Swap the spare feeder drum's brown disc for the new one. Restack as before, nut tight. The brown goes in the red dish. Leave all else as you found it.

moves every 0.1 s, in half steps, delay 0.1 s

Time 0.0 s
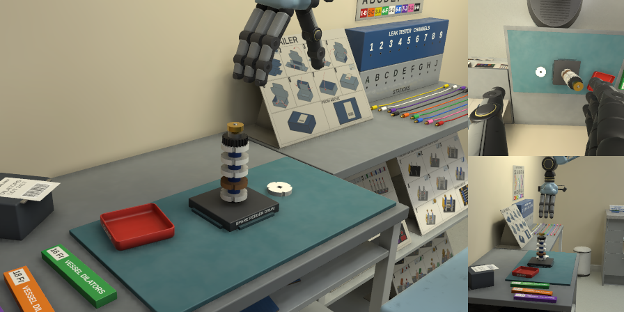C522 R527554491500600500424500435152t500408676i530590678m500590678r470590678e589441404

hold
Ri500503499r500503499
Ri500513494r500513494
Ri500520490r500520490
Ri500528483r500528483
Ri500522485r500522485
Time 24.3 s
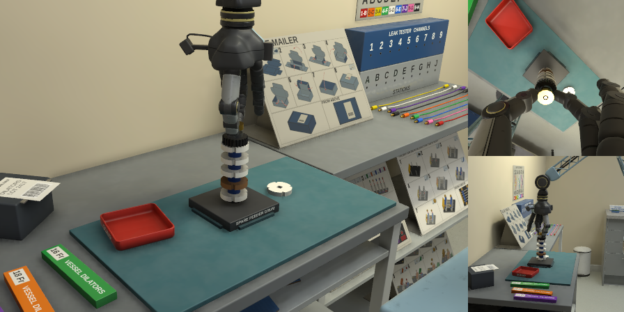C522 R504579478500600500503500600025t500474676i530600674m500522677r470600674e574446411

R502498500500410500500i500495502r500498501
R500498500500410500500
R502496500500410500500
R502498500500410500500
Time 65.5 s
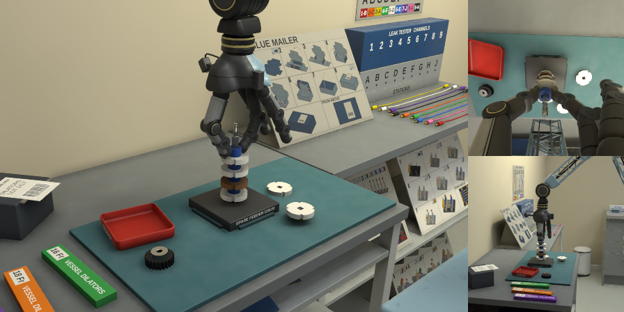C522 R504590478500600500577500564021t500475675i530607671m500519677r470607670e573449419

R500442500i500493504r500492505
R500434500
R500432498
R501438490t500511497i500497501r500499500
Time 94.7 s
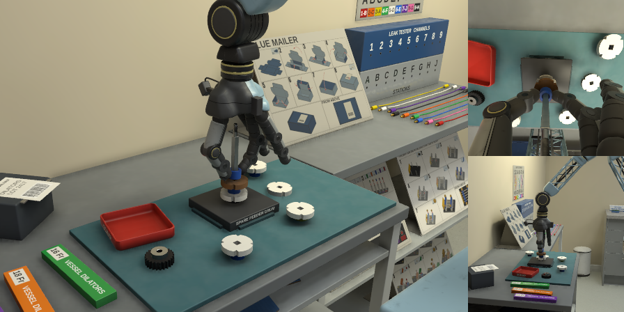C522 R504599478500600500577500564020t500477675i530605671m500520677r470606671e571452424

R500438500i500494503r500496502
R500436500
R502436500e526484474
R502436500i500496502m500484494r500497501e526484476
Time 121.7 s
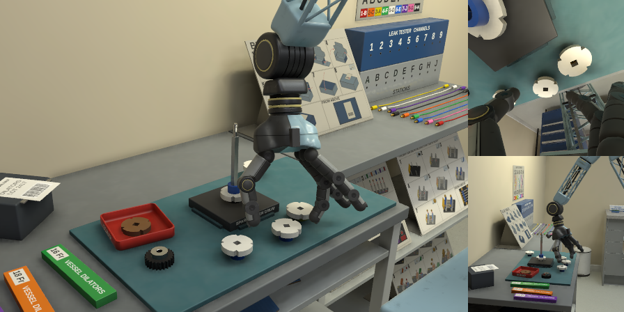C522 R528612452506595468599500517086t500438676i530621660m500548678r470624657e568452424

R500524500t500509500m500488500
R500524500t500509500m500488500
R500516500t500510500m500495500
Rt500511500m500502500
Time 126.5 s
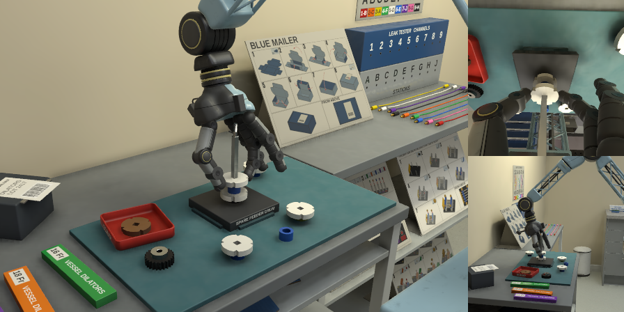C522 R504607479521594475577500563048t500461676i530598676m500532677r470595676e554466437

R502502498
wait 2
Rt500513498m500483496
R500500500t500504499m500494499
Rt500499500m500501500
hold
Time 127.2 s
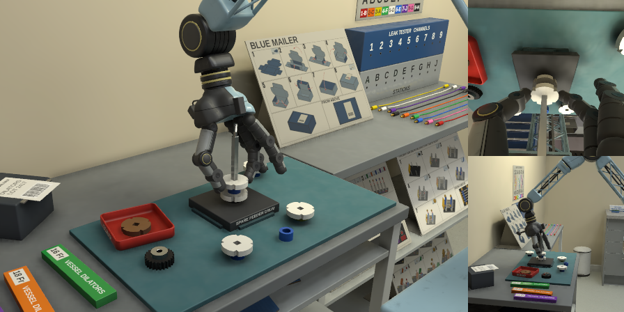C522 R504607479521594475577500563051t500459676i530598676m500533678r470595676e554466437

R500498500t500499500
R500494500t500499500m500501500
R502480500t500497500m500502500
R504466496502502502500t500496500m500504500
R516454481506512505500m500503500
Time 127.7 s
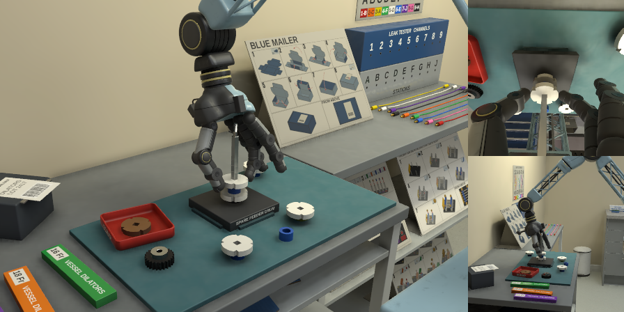C522 R504605479521595475577500563054t500457676i530598676m500535678r470595676e555464435

R531454465511522509500t500499500i500511494m500504500r500512494
R549476444515528509500t500501500i500518488m500503500r500517491
R558506433515528509500t500502500i500518488m500503500r500517490
R561530429515528507500i500515489r500514490
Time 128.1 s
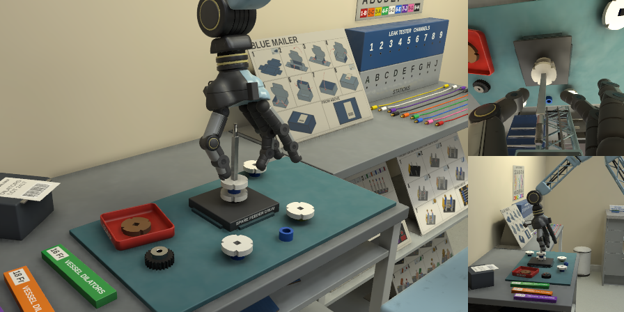C522 R510598472513597480585500552060t500456676i530607671m500539678r470605672e563455425

R559536431515528507500i500510492r500511491
R554538437515528507500i500506494r500511491
R545538446518526506500i500503497
R534538459518526504500i500505496
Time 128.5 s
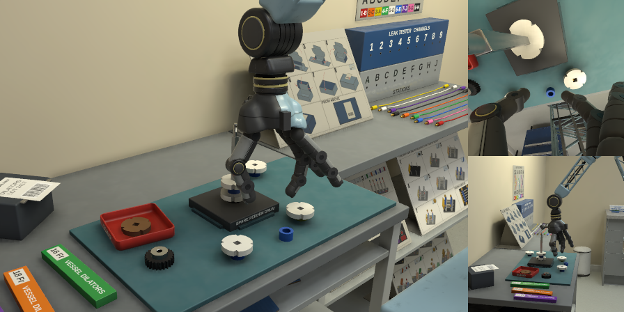C522 R523606457503600491595500531060t500457676i530620661m500540678r470622659e571446411

R525536468516526503500i500505496
R514530481510516503500i500504496
R507522493504506500500e493504505
R502512498i500502498e497504510
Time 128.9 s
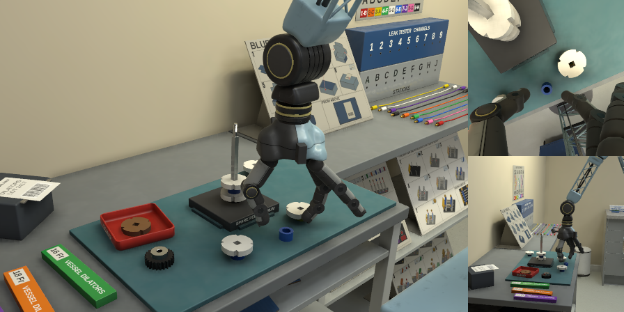C522 R528613451500600500598500518060t500457676i530624658m500540678r470624657e571445408

Ri500504496
hold
hold
R500514502t500502500i500502498m500499500
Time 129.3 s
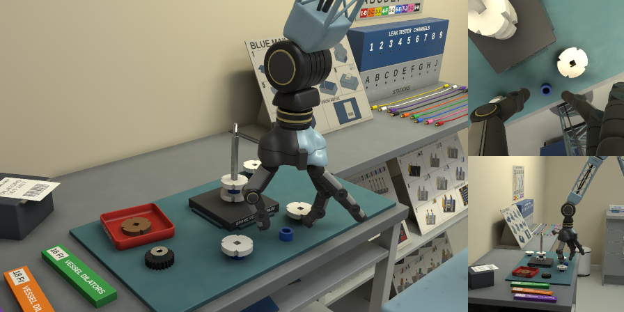C522 R528614451500600500599500517060t500457676i530622659m500540678r470624657e570446409

R502526502t500505500m500495500
R502528500t500508500m500492500
R502518500t500511500i500503497m500489500
R502508500t500512500m500489500
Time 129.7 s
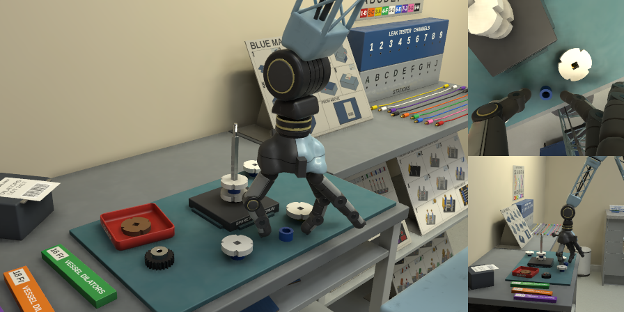C522 R528618451500600500598500517053t500460676i530621660m500536678r470624657e567448412

Rt500512500m500489500
Rt500512500m500489500
Rt500513499m500490500
Rt500506498i500503497m500494498r500499501
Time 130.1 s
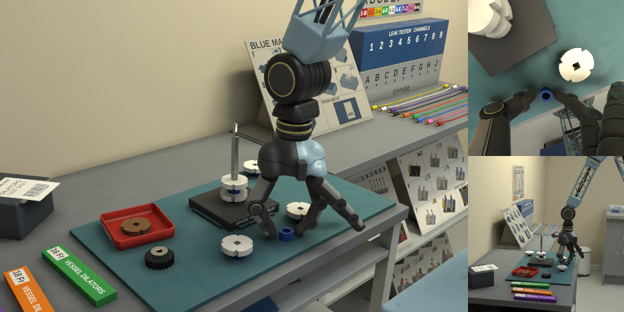C522 R528619451500600500598500517029t500471676i530620661m500523678r470624657e567448413

Rt500509497i500499500m500488496r500494505
Rt500512495i500496504m500483493r500493506
R500500500t500512496i500494505m500484494r500492506
R498486504500492498500t500512496i500494504r500492506
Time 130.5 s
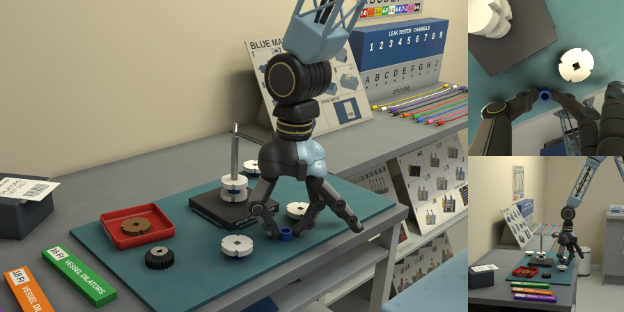C522 R528619451500600500598500517020t500475675i530616665m500519677r470619662e567448413

R491466509500486500500t500510497i500494504m500487495r500492506
R482442520500482500500t500506499i500494504m500492498r500492505
R473428532500482500500t500505499i500493504m500494498r500492505
R464420539500482500500m500493498r500492505
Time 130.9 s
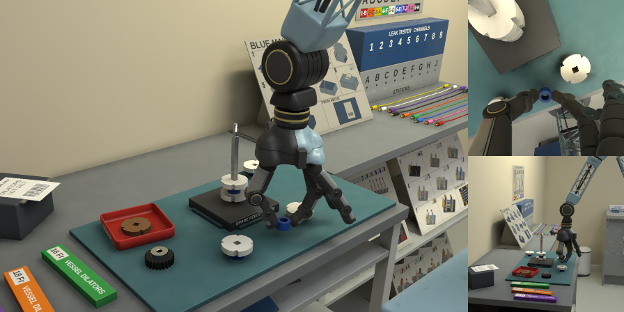C522 R526611454500600500596500527021t500475676i530609669m500520678r470609669e572445408

R462416541500482500500t500507498i500495503m500490497r500492505
R462414543500482500500t500508498i500495503m500488496r500492504
R462416543500482498500t500509497i500495502m500486495r500495502
R460418544500482500500t500510497i500497501m500485494r500497501
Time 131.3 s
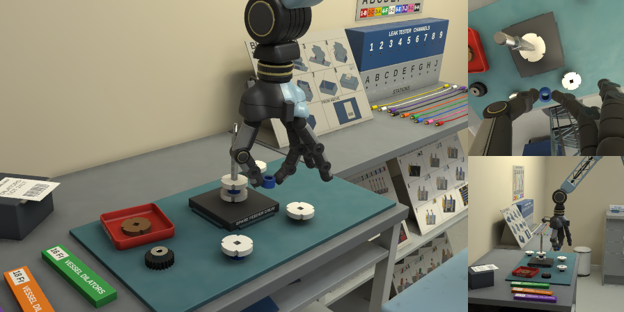C522 R519595462500600500593500538021t500475676i530603673m500520678r470601674e576443405

R458420544500482500500t500511496i500498501m500483493r500496502
R462426543500482500500i500496502
R464436539500482500500r500497501
R469450533498482500500i500497501
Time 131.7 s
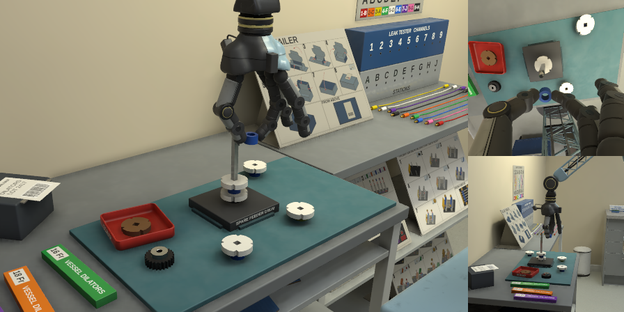C522 R509577472500600501586500551020t500476676i530597675m500519677r470595676e577443404

R473464530498482500500
R480484522500484500500t500510497i500499500m500485495
R487500513500484500500t500508497m500487495
R493508505500490500500t500510497m500485494
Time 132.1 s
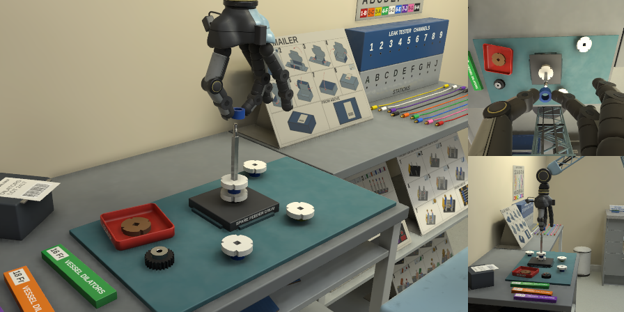C522 R504571478500600500579500562020t500476676i530595676m500519678r470594676e575444407

R498508504t500511496m500483493
Rt500509497m500486495
Rt500505498i500499500m500491497
Rt500504499i500501500m500493498r500501500
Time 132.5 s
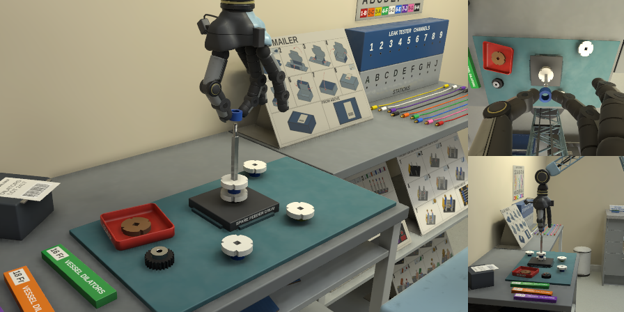C522 R504572478501600500577500564020t500476676i530595676m500519677r470594676e575445408

Ri500502499r500502499
Rr500502499
R502504500i500502499r500502499
R504510500
R502516502
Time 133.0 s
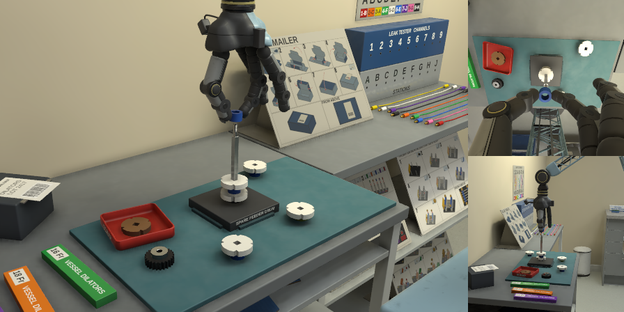C522 R504573478500600500577500564021t500475676i530597675m500520678r470597675e575445408

R500522502
R500524500
R502526498e499504514
R502526500
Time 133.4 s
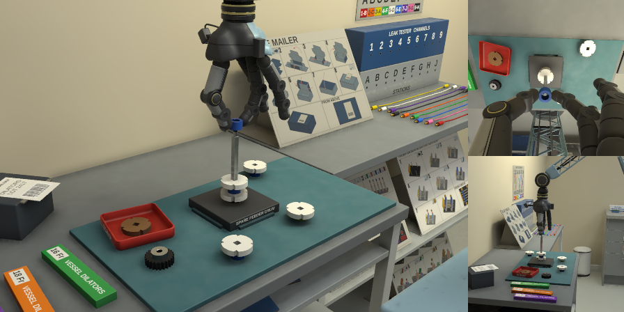C522 R504577478501600500577500564021t500475676i530597675m500520678r470597675e573445410

R500526502
R498528500
R500534498
R502546500
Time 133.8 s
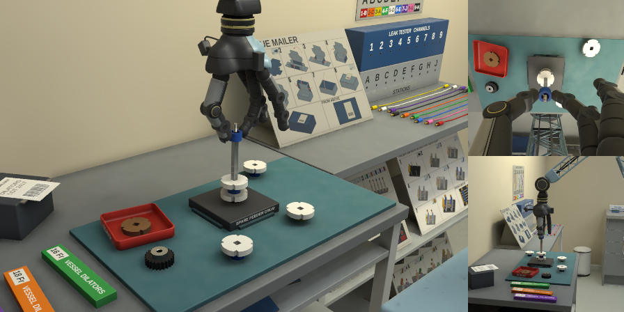C522 R504583478500600500577500564021t500475676i530597675m500520678r470597675e572447413

R500556500
R500558500t500506498m500491497
R500556500t500508498i500499501m500489496r500499501
R500550500t500509497i500498501m500487495
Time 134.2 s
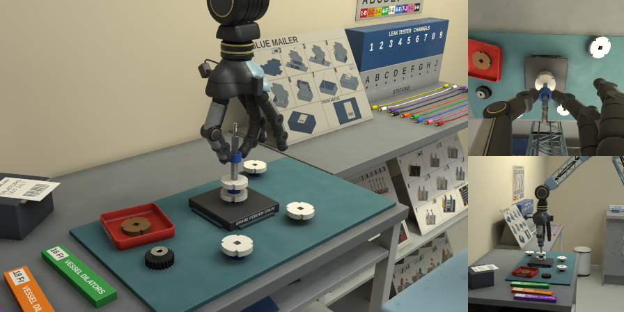C522 R504596478501600500577500564021t500475676i530597675m500520678r470597675e567450418

R500544498t500510497m500486494r500498501
R502532500t500508497m500487495
R500520500t500504499i500499500m500493498r500498501
R500510500r500500499
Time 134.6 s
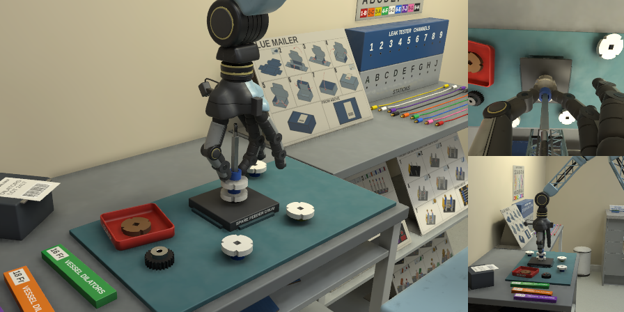C522 R504603478501600500577500564021t500475676i530595676m500519677r470595676e564453422

Ri500501499r500501499
Rt500506499m500491497
Rt500507498i500501500m500489496r500501500
Rt500508497m500487495
Rt500507498m500490496
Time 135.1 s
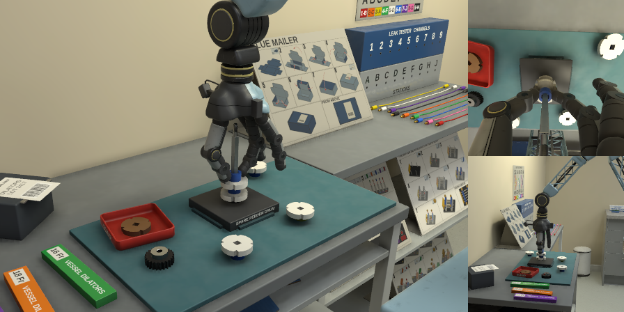C522 R504603478500600500577500564021t500475676i530596676m500519677r470596676e564453422

R500502500t500502499m500497499
R500500500t500499500m500501500
hold
Rt500499500m500501500
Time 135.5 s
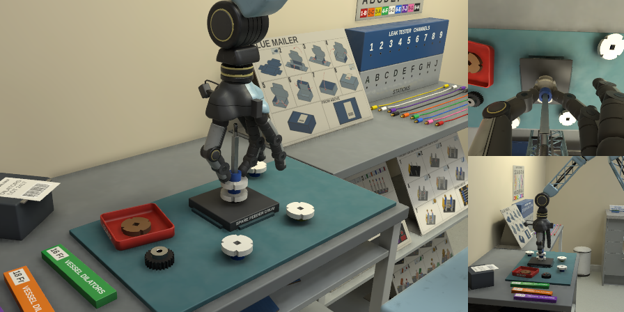C522 R504603478500600500577500564023t500475676i530596676m500521678r470596676e564453422

R500498500t500498500m500501500
R502494500t500496500i500502499m500503500r500502499
R502478500t500493500i500511494m500508500r500511494
R500458500t500491500i500517491m500511500r500517491
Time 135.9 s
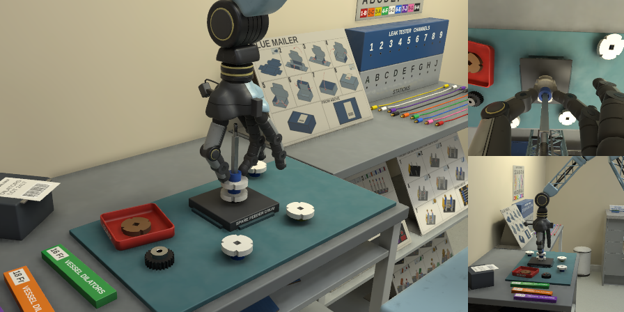C522 R504601478501600500577500564030t500471676i530598675m500524678r470599674e565452421

R500430498t500490500i500516490m500512500r500516490
R500408498t500489500i500516489m500512501r500516489
R500396500t500488500i500513490m500512501r500513490
R500394502t500488500i500510492m500512500
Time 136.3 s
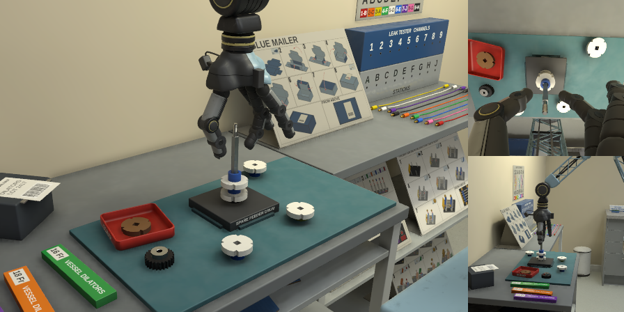C522 R504584478500600500577500564056t500459676i530619662m500539678r470619661e571447412

R501398506t500487500m500512500r500505496
R506410517m500509500
R514464543498498500500r500501499
R519526572i500501499e489520551
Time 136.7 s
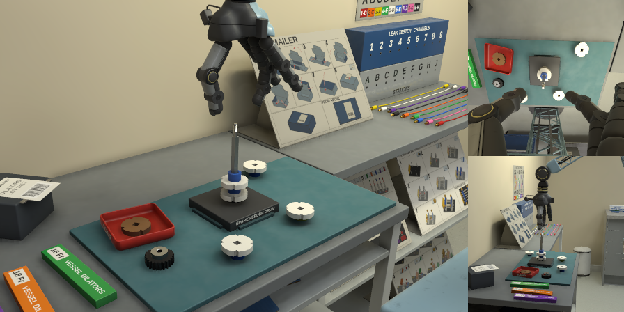C522 R506567482500600501577500564080t500447676i530624657m500550678r470625657e576444408

R522568584e479530570
R523576580500500500500r500502498e477532570
R521576572
R521580572
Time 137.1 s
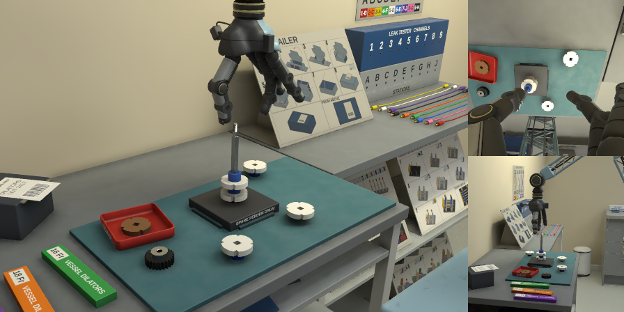C522 R510581499500600499576500565081t500447676i530625657m500551678r470622659e571451423

R521582572
R520582568
R518580562
R517574556
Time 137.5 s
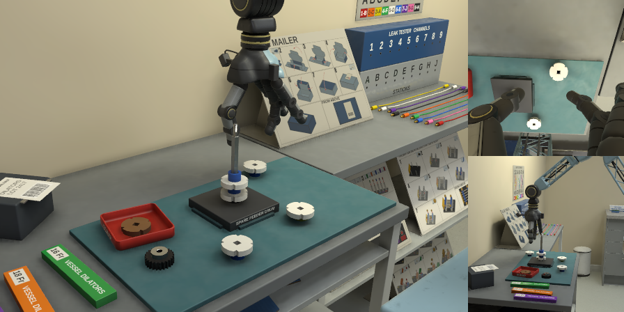C522 R514596511500600499576500565081t500447676i530625657m500551678r470622659e568457434

R514564543
R509554531
R504540518502498500500
R503528508
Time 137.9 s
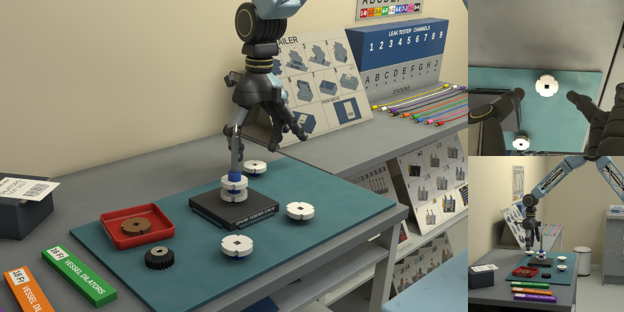C522 R517610520501600499576500565081t500447676i530625657m500551678r470622659e564467445

R502514502
hold
hold
R500514500t500502500m500498500r500502498
R500526500t500505500m500495500
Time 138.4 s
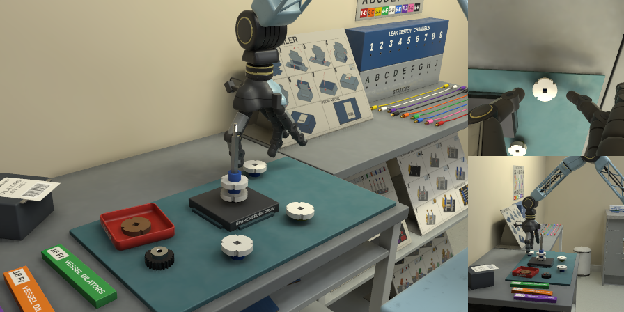C522 R517612520500600500576500566081t500447676i530625657m500551678r470622659e564467446

R500528500t500509500m500492500e501512516
R500518500t500511500m500490500
R500508500t500512500m500489500
Rt500512500m500488500
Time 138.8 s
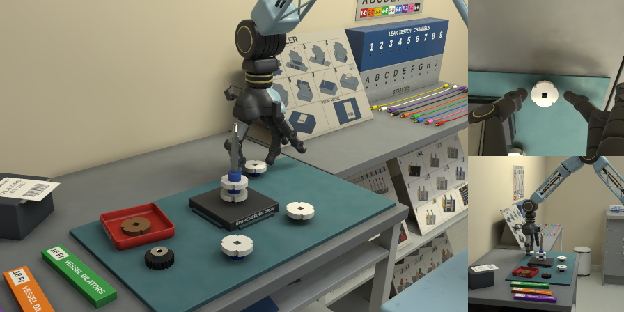C522 R517616520501600500576500565067t500453676i530625657m500544678r470622660e564470449

Rt500512500m500488500
Rt500503499i500499501m500495499
Rt500507498i500495505m500487496r500500499
R500498500t500512496i500493506m500478493r500496503
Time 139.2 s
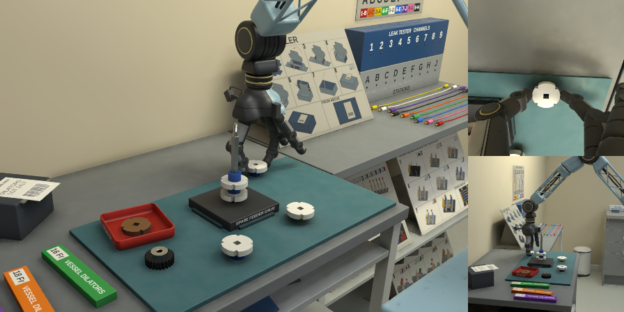C522 R517617520501600500576500566050t500463676i530625657m500536679r470622660e563470449

R500480500t500515496i500493506m500476493r500493505
R500454498t500517496i500492506m500476493r500494505
R499424494i500492506r500496503
R497404488i500492506r500498501
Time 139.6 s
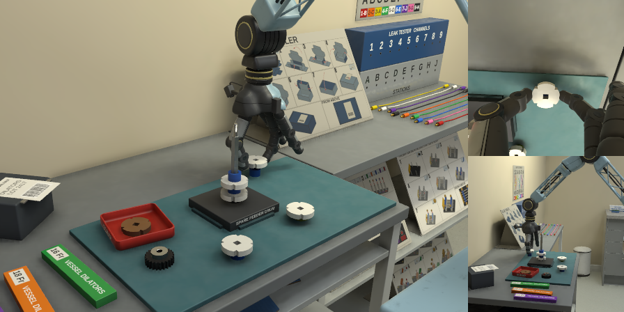C522 R517611520500600500576500565048t500463676i530615665m500534678r470610669e565466445

R492398473i500492505
R486402453i500492505m500475493r500498501
R480412434i500494504r500496503
R477420422i500493504r500494503
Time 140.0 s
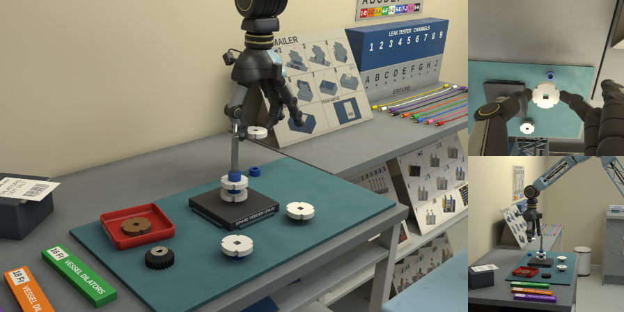C522 R514590513500600500576500565048t500463676i530606671m500534678r470608670e569456431

R476432413i500496502r500496502
R474440409i500498501r500500499
R472450407i500498501r500497501
R474458411i500497501r500495502
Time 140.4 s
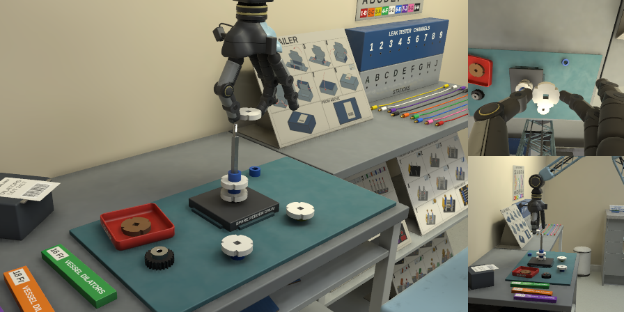C522 R510577497500600501576500565048t500463676i530601674m500534678r470603672e572449419

R477470424i500498501r500493503
R482484438i500498501r500494503
R488502459i500497501
R494512477i500498501r500497501
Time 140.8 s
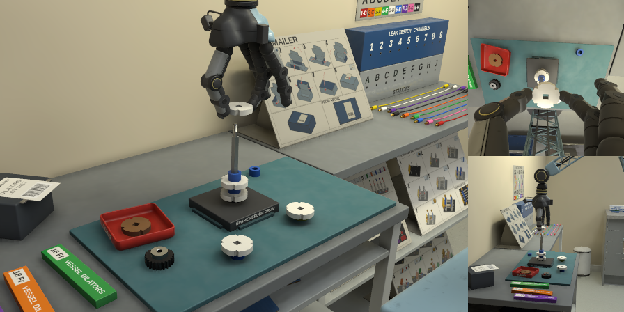C522 R505571480500600501576500565048t500463676i530598675m500534678r470596675e575444408

R497512492
R498508498i500498500
hold
hold
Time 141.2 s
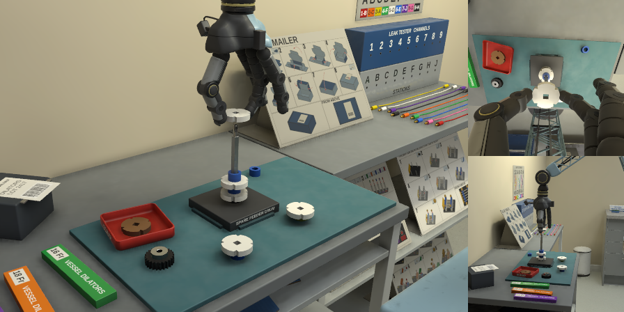C522 R504573478500600500576500565048t500463676i530596676m500534678r470594676e575445408

hold
R500504500
R502510502
R502518502
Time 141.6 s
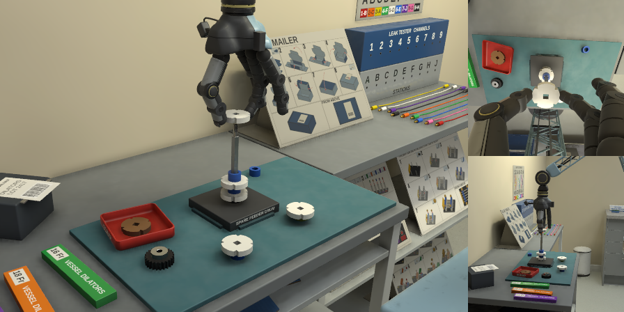C522 R504574478500600500576500565048t500463676i530594676m500534678r470594676e574445408

R502524500
R500526498
R500526500
R500526500e497506516
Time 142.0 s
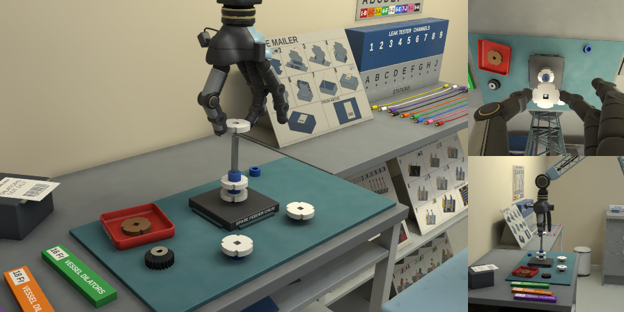C522 R504579478500600500576500565048t500463676i530594676m500534678r470594676e573446411

R500528500
R500534502
R500542500
R500552500
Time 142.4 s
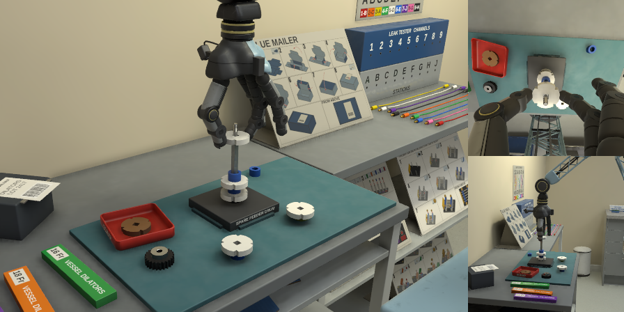C522 R504587478500600500576500565048t500463676i530594676m500534678r470594676e571448415

R500556500
R500554500
R500546500
R502532498
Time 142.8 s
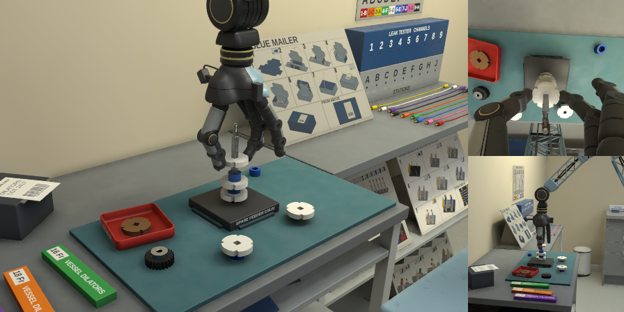C522 R504597478501600500576500565048t500463676i530594676m500534678r470594676e567450418

R500522500
R500510500
hold
hold
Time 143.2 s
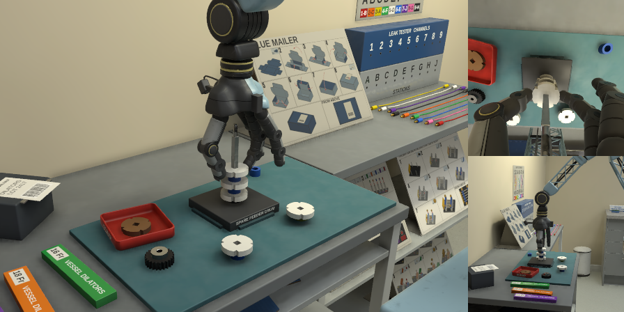C522 R504601478500600500576500565048t500463676i530594676m500534678r470594676e565452421

hold
Rt500508498m500487497
R500498500t500499500m500499500
Rm500501500
R500498500
R500498500t500499500m500501500
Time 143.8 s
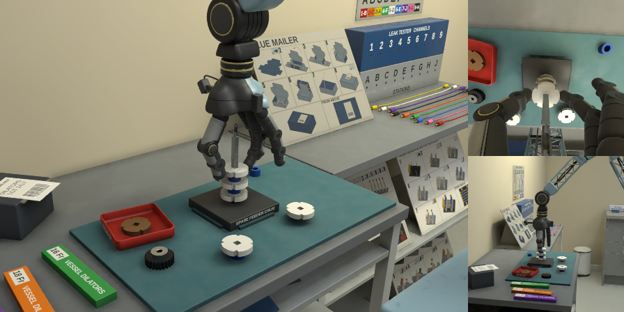C522 R504600478500600500576500565051t500461676i530594676m500536678r470594676e565452420

R500494500i500502499m500501500r500502499
R500476500t500495500m500504500
R500452500
R502424502t500497500i500508497r500508497
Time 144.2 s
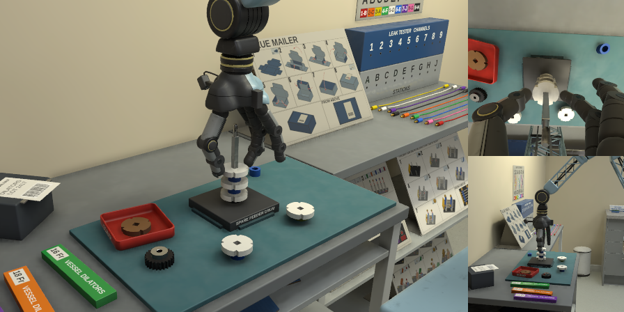C522 R504597478500600500576500565056t500459676i530595675m500539678r470595675e566451419

R503404506i500515492r500515492
R506394519i500517490r500517490
R511400535i500516489r500516489
R520432566i500513491r500513491
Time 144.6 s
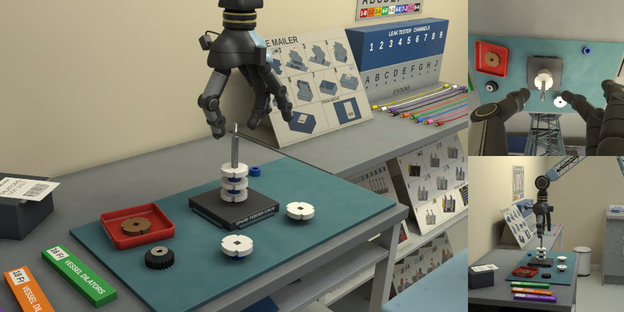C522 R505575482500600500576500565060t500457676i530613666m500540678r470613666e574445411

R526470591i500509493r500510493
R529514603i500507495r500507494e492524562
R529542601500502500500e487532573
R528562593i500503498r500501499
